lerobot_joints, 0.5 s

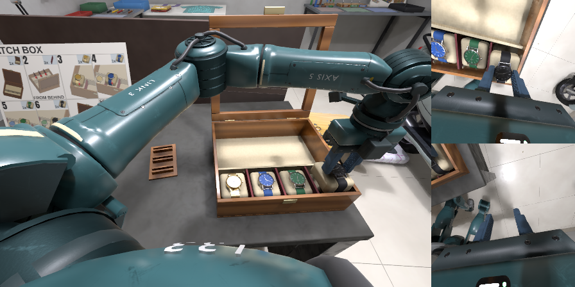R joints 108 60 -86 113 -75 104 26, 395 -265 201, 0 -1 -100, 48 -88 1, 45. L joints 95 3 -89 78 -85 92 110, 456 -58 112, 0 0 -100, 57 -82 0, 37. Torso joints 255. Base. Head 32 45. Camera 99 43 436, 61 37 -70, 52 -85 0
{"right_j1.pos": 107.7, "right_j2.pos": 60.4, "right_j3.pos": -86.5, "right_j4.pos": 113.2, "right_j5.pos": -74.7, "right_j6.pos": 104.3, "right_j7.pos": 26.1, "right_grip.pos": 41, "left_j1.pos": 94.8, "left_j2.pos": 3.5, "left_j3.pos": -88.9, "left_j4.pos": 78.3, "left_j5.pos": -85.5, "left_j6.pos": 92.1, "left_j7.pos": 109.9, "left_grip.pos": 34, "t1.pos": 255.2, "forward.pos": 0.0, "left.pos": 0.0, "turn_left.pos": 0.0, "pan.pos": 31.5, "tilt.pos": 44.7}

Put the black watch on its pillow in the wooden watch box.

{"right_j1.pos": 107.7, "right_j2.pos": 60.4, "right_j3.pos": -86.5, "right_j4.pos": 113.2, "right_j5.pos": -74.7, "right_j6.pos": 104.3, "right_j7.pos": 26.1, "right_grip.pos": 41, "left_j1.pos": 93.6, "left_j2.pos": 3.5, "left_j3.pos": -89.7, "left_j4.pos": 78.6, "left_j5.pos": -86.5, "left_j6.pos": 91.0, "left_j7.pos": 110.0, "left_grip.pos": 28, "t1.pos": 255.2, "forward.pos": 0.1, "left.pos": 0.2, "turn_left.pos": 0.0, "pan.pos": 31.5, "tilt.pos": 44.7}
